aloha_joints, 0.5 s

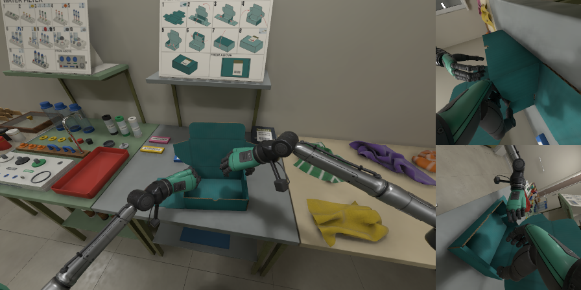R joints 56 42 -66 104 75 -54 -48, 480 -36 118, 37 2 -93, -5 100 0, 58, tips 15 10 125, 21 83 126, 4 84 125, -13 84 121, -27 85 109. L joints -3 32 -17 111 53 -26 -102, 508 146 68, 91 5 -40, -6 100 0, 0, tips 18 -34 107, 19 -52 109, 7 -45 63, -10 -43 56, -22 -42 51. Torso joints 352. Base. Head 4 38. Camera 101 6 560, 77 6 -64, 7 -100 0
[-0.055, 0.550, -0.300, 1.933, 0.933, -0.447, -1.778, 0.00, 0.018, -0.034, 0.107, 0.019, -0.052, 0.109, 0.007, -0.045, 0.063, -0.010, -0.043, 0.056, -0.022, -0.042, 0.051, 0.984, 0.737, -1.145, 1.816, 1.300, -0.936, -0.832, 0.61, 0.015, 0.010, 0.125, 0.021, 0.083, 0.126, 0.004, 0.084, 0.125, -0.013, 0.084, 0.121, -0.027, 0.085, 0.109, 0.352, 0.000, 0.000, 0.000, 0.071, 0.656]

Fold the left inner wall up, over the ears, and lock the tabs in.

[0.027, 0.692, -0.144, 1.986, 1.214, -0.859, -1.564, 0.31, 0.016, -0.015, 0.108, 0.016, -0.077, 0.107, 0.007, -0.043, 0.073, -0.010, -0.041, 0.062, -0.021, -0.039, 0.057, 0.942, 0.587, -1.236, 1.644, 1.319, -0.919, -0.815, 0.61, 0.015, 0.010, 0.125, 0.021, 0.083, 0.126, 0.004, 0.084, 0.125, -0.013, 0.084, 0.121, -0.027, 0.086, 0.109, 0.351, 0.000, 0.000, 0.000, 0.071, 0.656]
